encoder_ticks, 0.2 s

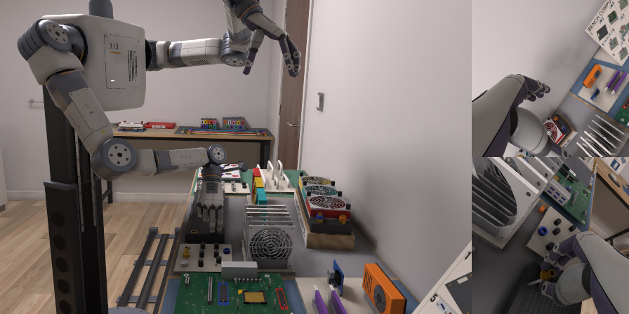R joints 31 -2 -68 73 -3 -110 123, 458 -3 847, 0 0 -100, 43 -90 0, 11, tips 14 33 124, 24 61 125, 6 57 125, -10 43 56, -22 42 51. L joints 93 4 -68 76 52 -98 63, 622 -60 1314, 0 0 -100, -100 0 0, 96, tips 15 12 123, 21 -106 124, 4 -106 125, -13 -107 122, -28 -104 102. Torso joints 861. Base. Camera 888 -906 1299, -37 90 -22, 92 39 3
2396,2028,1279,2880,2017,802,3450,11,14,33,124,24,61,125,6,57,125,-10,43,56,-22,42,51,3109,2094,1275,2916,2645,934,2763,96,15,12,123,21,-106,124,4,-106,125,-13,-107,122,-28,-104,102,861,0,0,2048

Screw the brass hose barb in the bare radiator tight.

2409,2076,1228,2938,2030,850,3377,16,14,30,124,24,64,125,6,60,125,-9,41,56,-21,41,52,3110,2092,1275,2914,2645,935,2763,96,15,12,123,21,-106,124,4,-106,125,-13,-107,122,-28,-104,102,860,0,0,2048
